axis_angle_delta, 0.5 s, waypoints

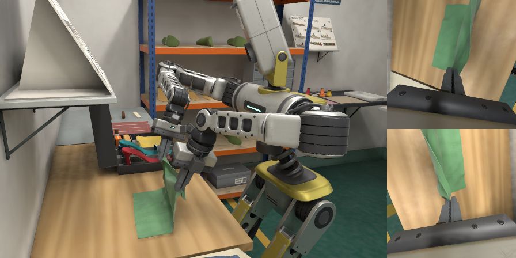R 391 -111 122, 34 17 -93, 94 -10 33, 2. L 412 103 122, 30 -23 -93, -94 10 -33, 3. Base. Camera 710 824 531, -40 -87 -30, -91 41 2

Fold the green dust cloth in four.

right position: -7.8 0.8 -6.4; rotation: 0.10 0.99 0.00 12.1; gripper: 0.3
left position: -7.6 0.9 -6.4; rotation: 0.09 1.00 0.01 12.2; gripper: 0.6
base: 0.0 0.0 0.0
